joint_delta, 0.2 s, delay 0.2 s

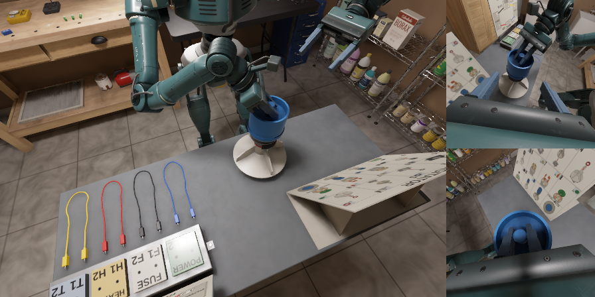R joints 43 19 -38 111 -122 87 -9, 463 5 268, 25 61 -75, 93 -38 1, 23. L joints 69 73 -63 122 -62 49 -35, 414 147 359, 24 -80 -55, -96 -28 0, 87. Torso joints 441. Base. Camera 792 -253 676, -53 17 -83, 35 94 -3

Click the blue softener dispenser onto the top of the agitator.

R514496498501506518514489 L501500501501500501502500 B500500500
